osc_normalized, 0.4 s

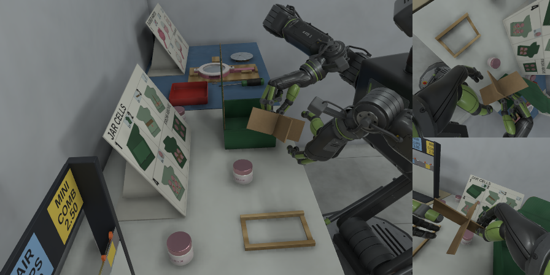R 440 4 1009, 43 28 -86, 90 -23 38, 0, tips 15 41 125, 24 54 125, 5 55 125, -10 43 56, -22 42 51. L 417 109 1015, 0 -97 -25, -36 -24 90, 72, tips 15 -3 125, 24 -90 125, 6 -90 125, -10 -40 66, -21 -39 60. Base. Camera 750 700 1453, -15 -82 -56, -97 22 -7

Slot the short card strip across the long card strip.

[-0.024, -0.286, -0.042, -0.076, 0.127, -0.033, 1.00, 0.000, 0.000, 0.000, 0.000, 0.000, 0.000, 0.000, 0.000, 0.000, 0.000, 0.000, 0.000, 0.000, 0.000, 0.000, -0.118, 0.417, 0.159, 0.000, 0.000, 0.000, -0.50, 0.000, 0.000, 0.000, 0.000, 0.000, 0.000, 0.000, 0.000, 0.000, 0.000, 0.000, 0.000, 0.000, 0.000, 0.000, 0.000, 0.000, 0.000]
